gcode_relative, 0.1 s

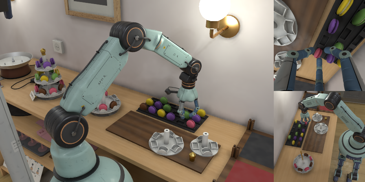R -204 -549 926, 1 0 -100, -6 -100 0, 31, tips 0 -24 147, 21 12 147, -20 12 146. Base. Camera -681 469 1656, 53 -70 -48, -80 -59 -1

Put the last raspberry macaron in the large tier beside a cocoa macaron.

G91 G1 X-7.2 Y-2.3 Z-0.6 A-0.2 B-0.2 C-1.2 S31.2
